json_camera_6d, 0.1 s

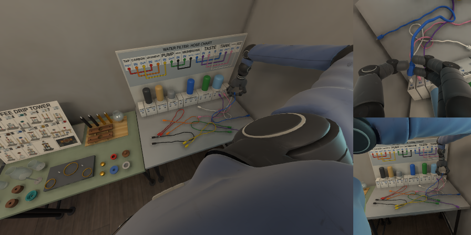R 490 -189 1038, 11 59 80, -97 -10 21, 6, tips 0 -17 158, 15 8 161, -15 14 160. Base. Head -34 52. Camera 903, 0 -62 -79
{"arm": {"position": [0.490, -0.189, 1.038], "rotation": [-0.205, 0.803, -0.559, -0.973, -0.105, 0.206], "gripper": 0.006, "thumb": [0.000, -0.017, 0.158], "index": [0.015, 0.008, 0.161], "middle": [-0.015, 0.014, 0.160]}, "base": [0.000, 0.000, 0.000], "head": [-0.601, 0.901]}

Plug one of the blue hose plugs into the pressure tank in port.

{"arm": {"position": [0.453, -0.183, 1.082], "rotation": [0.036, 0.807, -0.589, -0.977, 0.152, 0.150], "gripper": 0.000, "thumb": [0.000, -0.003, 0.150], "index": [0.015, -0.004, 0.154], "middle": [-0.015, 0.002, 0.154]}, "base": [0.000, 0.000, 0.000], "head": [-0.601, 0.901]}
